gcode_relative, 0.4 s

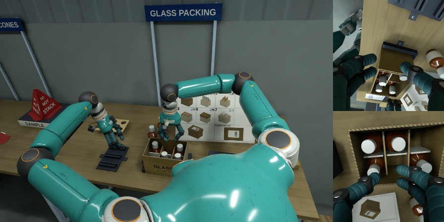R 410 -70 1026, 3 1 -100, 66 75 3, 24, tips 0 -21 146, 12 20 147, -12 20 147. L 491 137 1037, -16 -32 -93, 90 -44 -1, 36, tips 0 27 145, 12 -26 147, -12 -26 147. Base. Camera -255 240 1681, 75 -34 -57, -45 -89 -6

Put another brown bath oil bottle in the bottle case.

T1 G91 G1 X12.0 Y-33.5 Z7.2
T2 G91 G1 X0.0 Y0.0 Z0.0 A0.0 B0.0 C0.0 S36.6
